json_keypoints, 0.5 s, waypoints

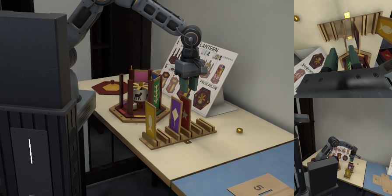R 59 -493 994, 1 0 -100, -64 77 -1, 30. Base. Camera -1200 -533 1449, 92 14 -37, 16 -99 2
{"arm": {"points": [58.1, -492.5, 1114.0, 74.7, -512.3, 994.2, 43.0, -473.8, 993.8]}, "base": [0.0, 0.0, 0.000]}

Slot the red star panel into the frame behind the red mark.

{"arm": {"points": [56.4, -489.7, 1057.0, 72.8, -509.7, 937.2, 41.4, -470.9, 936.8]}, "base": [-0.1, 0.0, 0.000]}
